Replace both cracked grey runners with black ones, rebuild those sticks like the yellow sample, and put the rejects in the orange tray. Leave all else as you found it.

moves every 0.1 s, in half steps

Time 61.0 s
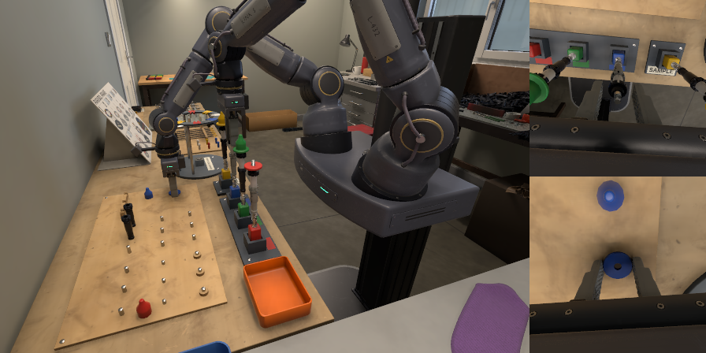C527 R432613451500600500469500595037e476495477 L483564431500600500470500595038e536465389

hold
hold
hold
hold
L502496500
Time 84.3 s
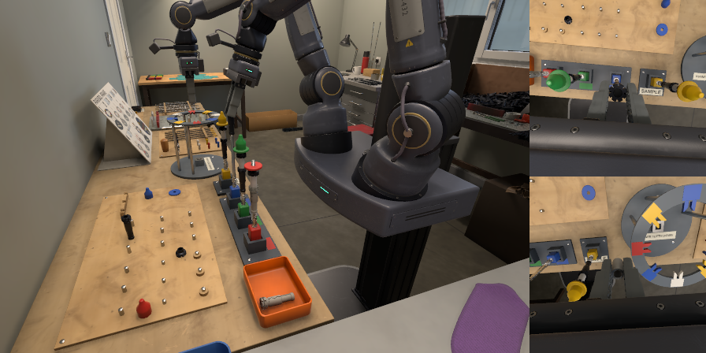C527 R448546476500600500469501595013e519460498 L482545431468594489469500595021e557456394

hold
hold
L502520499
L502546499
L502574499
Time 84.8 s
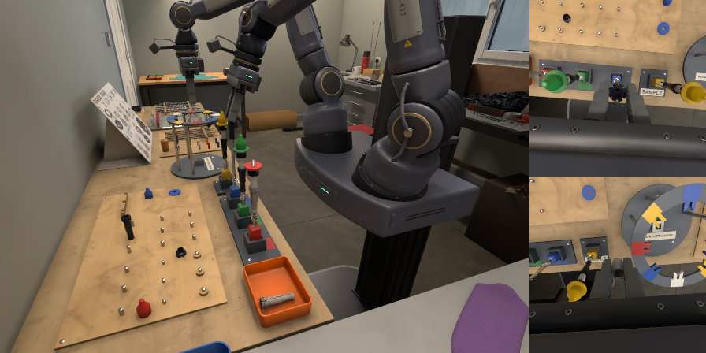C527 R448546476500600500469500595013e519460498 L482548431468594489469500595021e555457395

L502590500
L502596500
L504588499
L504564499
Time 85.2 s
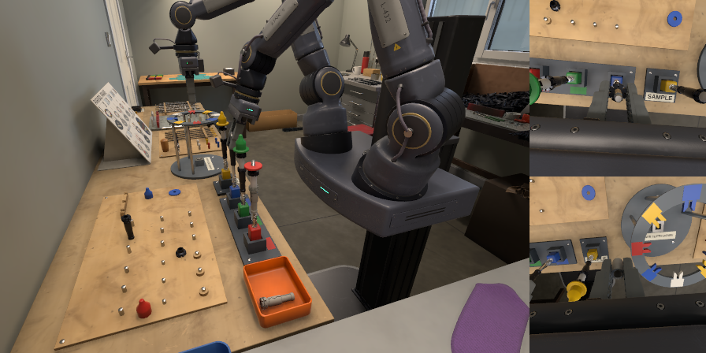C527 R448546476500600500469500595013e519460498 L482570431468594489469501595021e548461404

L502538499502500500511
L502518499
L502506499500500500500
hold
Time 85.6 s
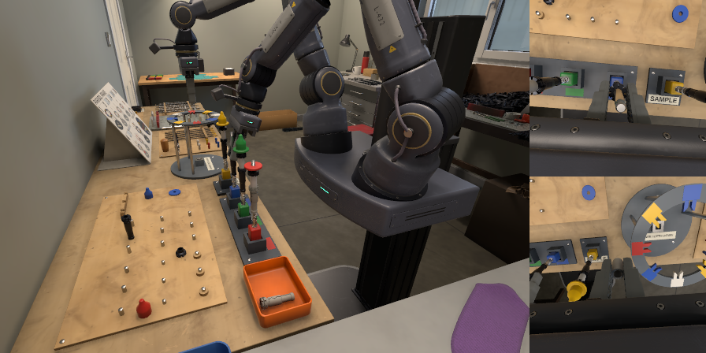C527 R448546476500600500469500595013e519460498 L482575431468594490469500595025e546463407

hold
hold
L502494499
L502482499
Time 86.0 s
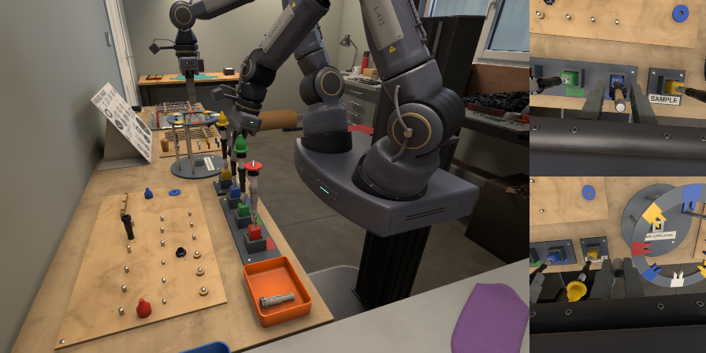C527 R448546476500600500469501595013e519460498 L482574431468594489469500595032e546463407

L502466499
L502446499
L502430499
L502416500
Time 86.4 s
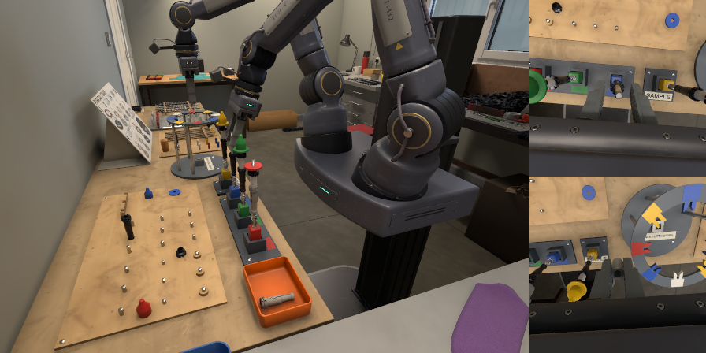C527 R448546476500600500469501595013e519460498 L482562431468594489469500595032e550460401

L499420496500500500505
L487442470501500496500
R505498495 L472472439502500490500
R515498479 L461512423505500489500
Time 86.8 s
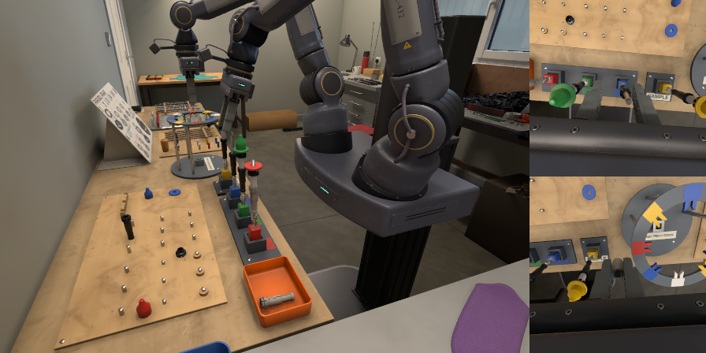C527 R449546475500600500469501595013e519460498 L477552423472596491469500595037e552457392

R528498462 L460544418505500489500
R546498439 L460560418503500488500
R560500422 L460564420503500486500
R567500411 L460566420503500486500
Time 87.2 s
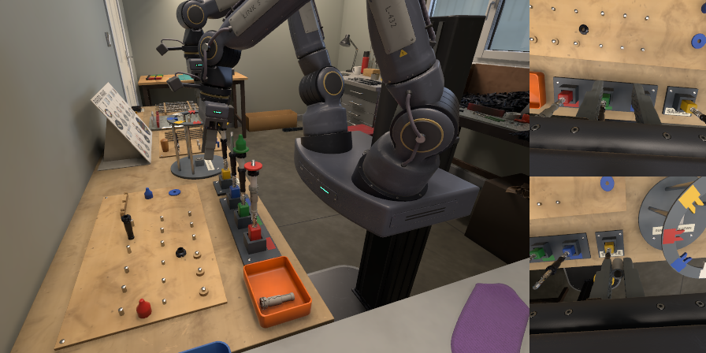C527 R459546462500600500469500595013e522458497 L468565406482598494469500595037e540462385

R565500411 L463566425505500489500
R567500411 L464568427504500491500
R569500410 L465572425505500489500
R567502413 L466574428503500488500
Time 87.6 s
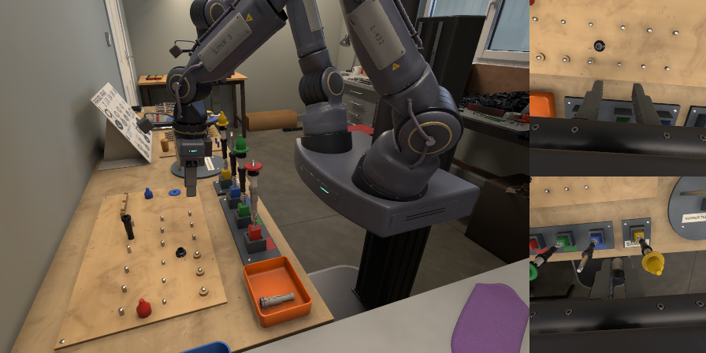C527 R473547443500600500469500595013e524457494 L460581390490599497470500595037e527472378

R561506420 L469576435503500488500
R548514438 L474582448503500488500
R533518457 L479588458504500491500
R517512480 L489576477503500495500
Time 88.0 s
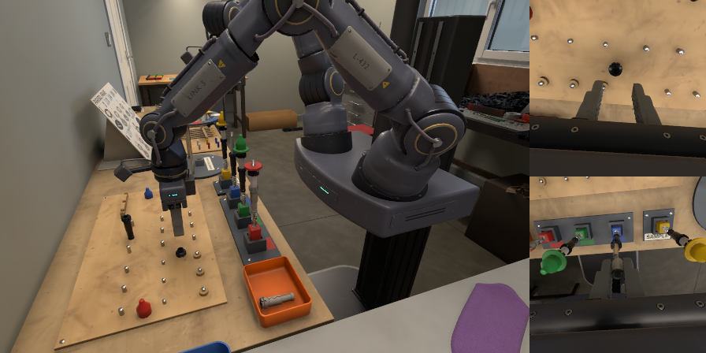C527 R481550431500600500469500595013e522457489 L455599379499600500469500595037e515486371

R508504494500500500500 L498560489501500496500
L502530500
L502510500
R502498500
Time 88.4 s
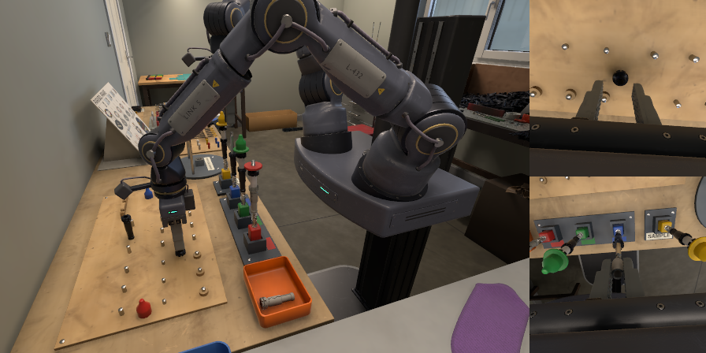C527 R482550431500600500469500595013e522457489 L454605379500600500470500595037e511492371

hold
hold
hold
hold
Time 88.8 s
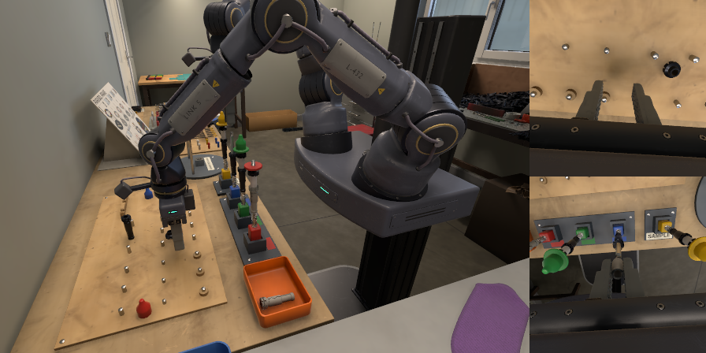C527 R482550431500600500469500595013e522457489 L454605379500600500470500595037e511491371

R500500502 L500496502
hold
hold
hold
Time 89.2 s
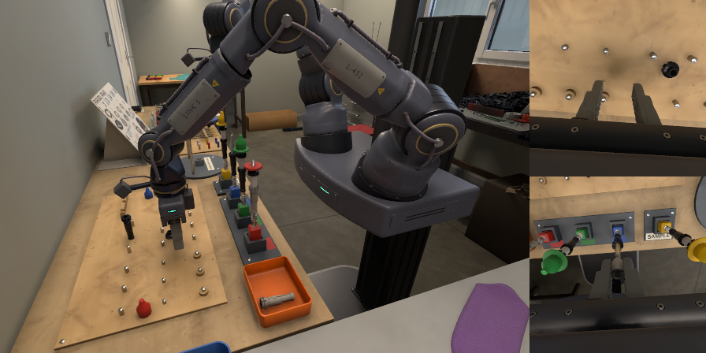C527 R481550431500600500469500595013e522457489 L454604379500600500470500595037e511491371

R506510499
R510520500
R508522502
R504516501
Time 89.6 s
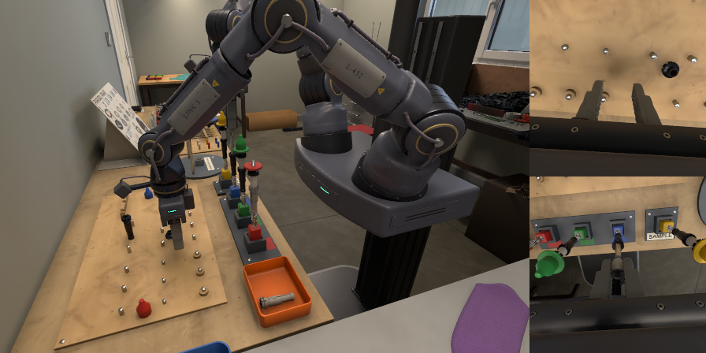C527 R482554431500600500469500595013e521457488 L454604379500600500470500595037e511491371

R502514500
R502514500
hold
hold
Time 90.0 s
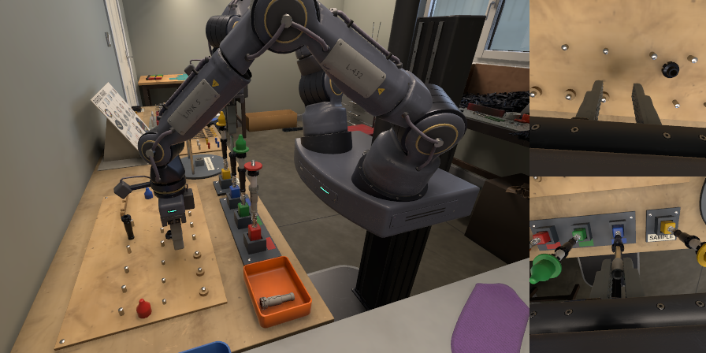C527 R482556431500600500469500595013e520457487 L454604379500600500470500595037e511491371

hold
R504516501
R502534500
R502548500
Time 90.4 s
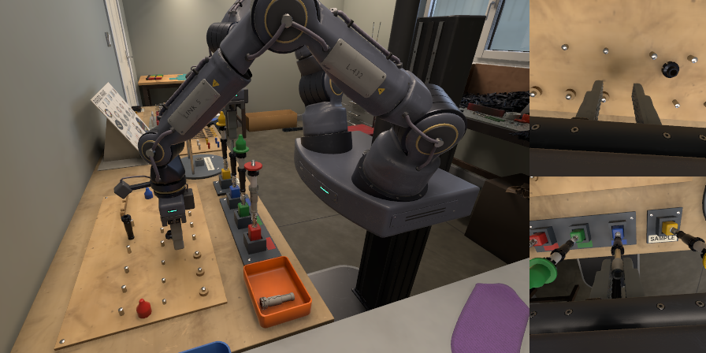C527 R482561431500600500469500595013e519458486 L454604379500600500470500595037e511491371

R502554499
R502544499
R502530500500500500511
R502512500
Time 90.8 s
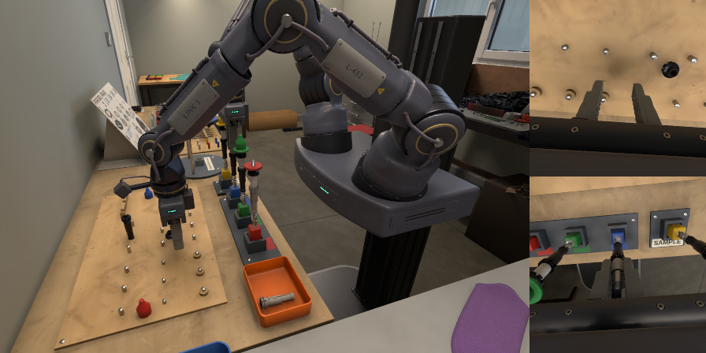C527 R482570431500600500469500595014e514459481 L454604379500600500470500595037e511491371

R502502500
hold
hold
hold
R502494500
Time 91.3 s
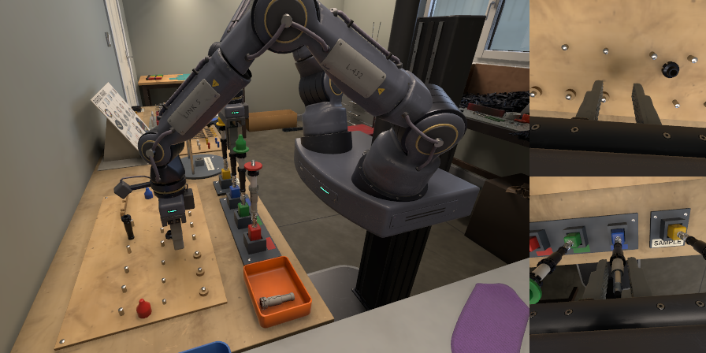C527 R482570431500600500469500595024e514460481 L454604379500600500470500595037e511491371

R502478500 L501498504500506500500
R502456499 L498494508500516500500
R502428500 L495492513500526500500
R498416501500500500527 L492490515500532500500
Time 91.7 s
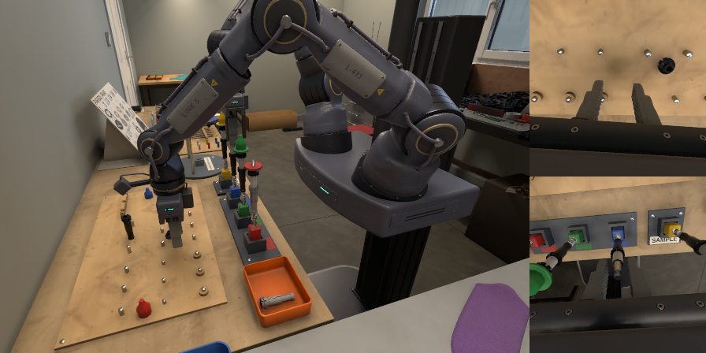C527 R482564431500600500469500595024e518458485 L454604380500600500477500597037e510492371

R470436511 L490490516500536500500
R440476525 L489488518500536500500
R422520532500500500493 L489490518500536500500
R418548533500500500506 L489490520500536500500
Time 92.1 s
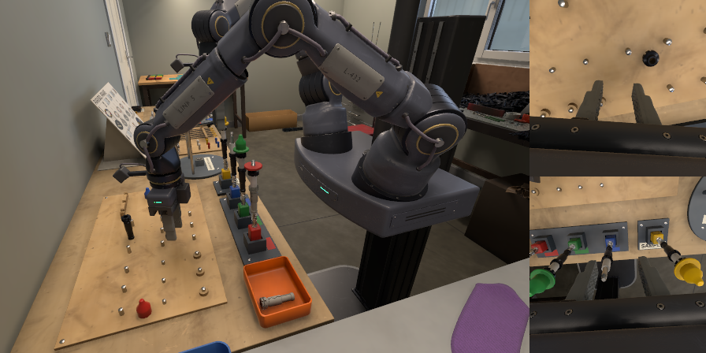C527 R472555435500600500469500595051e517459487 L451602384500600500506500600037e510493370

R420562532 L491490518500536500500
R423564530 L491488518500536500500
R424566531 L492488517500536500500
R427566529 L491488518500536500500
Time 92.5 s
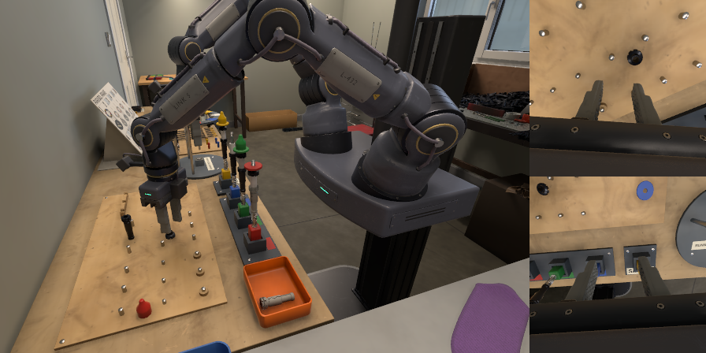C527 R454569442501600500469500595052e504465483 L449600388500600500532500595037e509494371

R427572529 L489488518500538500500
R431572528 L489490518500536500500
R438578526 L490492516500536500500
R443584523 L491496518500536500500
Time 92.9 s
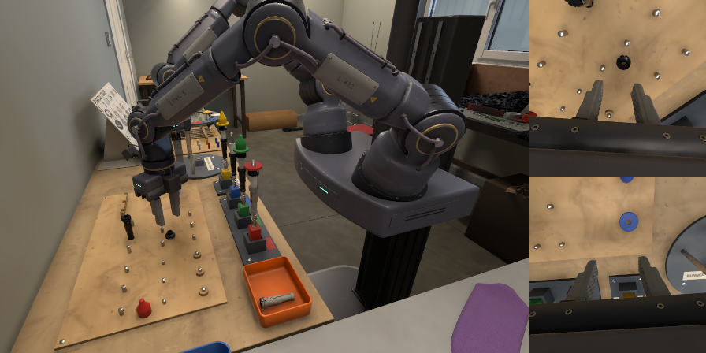C527 R439585448501600500469500595052e490476480 L446598392500600500557500582037e508496371

R457588516 L492504517502534500500
R470592511e448566493 L492510515502536500500
R486574505 L496514509500536500500
R495556503 L498518508500534500500
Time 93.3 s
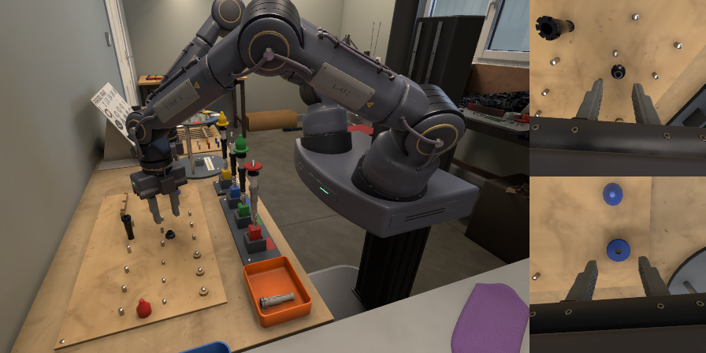C527 R432604451501600500469500595052e480489478 L444600395500600500577500564037e506499371

R500528500 L501522502500524502500
L502526500500514502500
L502518499500506500500
hold
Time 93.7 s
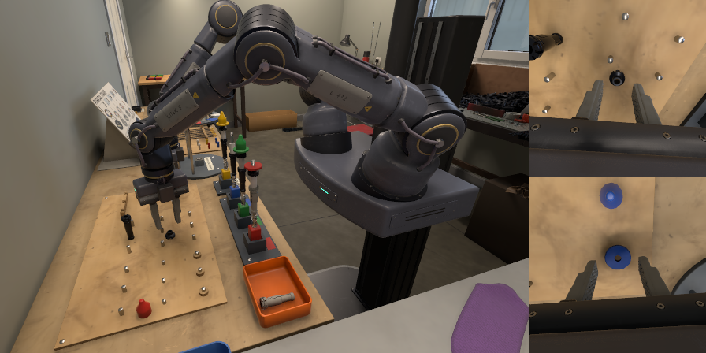C527 R432607451500600500469500595052e478491478 L444605395500600500584500554037e505503371

L502498500
hold
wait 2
L502518499
L503538497
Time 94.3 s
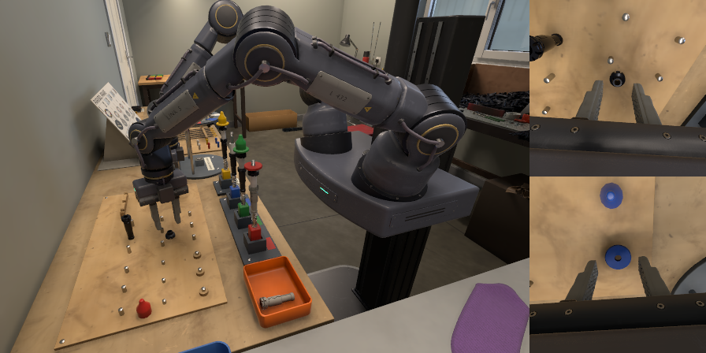C527 R432607451500600500469500595052e478491478 L444606396500600500584500554037e504503371

L503544497
L502532499
L502518500
hold
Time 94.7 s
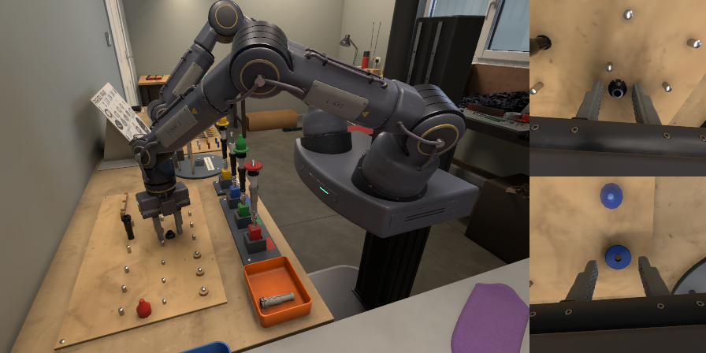C527 R432607451500600500469500595052e478491478 L444613395500600500584500554037e503508372

L502500499
L502498499500500500482
hold
hold
hold
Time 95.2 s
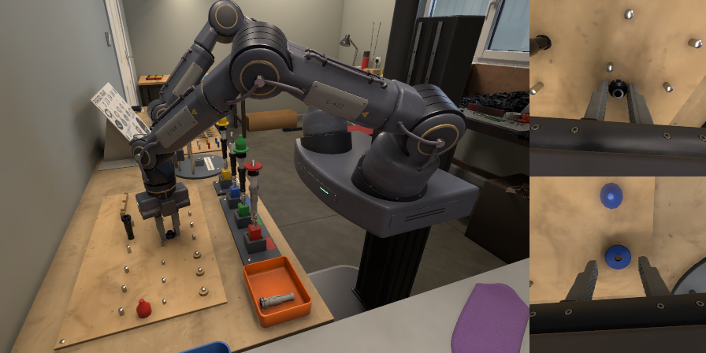C527 R432607451500600500469500595052e478491478 L444613395500600500584500554021e502508371

hold
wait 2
L502488500
L502478500
L502464500
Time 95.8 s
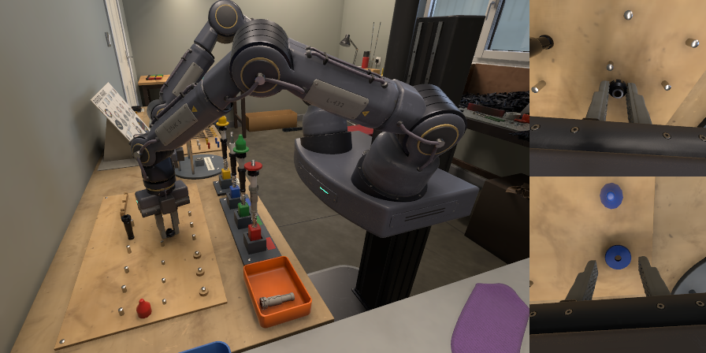C527 R432607451500600500469500595052e478491478 L444612395500600500584500554021e503507371

L504452499500498500500
L509438504500486500500
L516430512500470500500
L522426520500464500500
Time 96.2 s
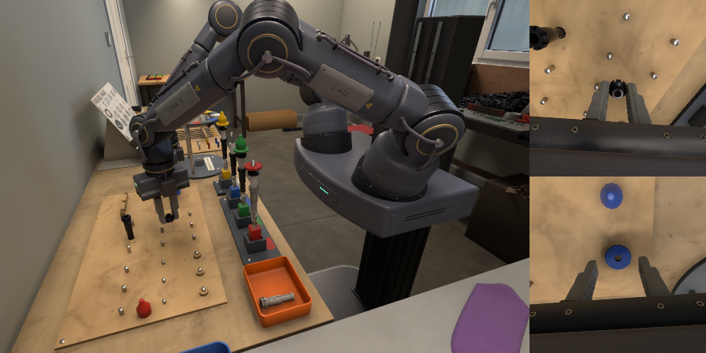C527 R432607451500600500469500595052e478491478 L445599397500600500578500563021e507498372

L531430526500462500500
L536432529500462500500
L538436532500462500500
L537438534500462500500
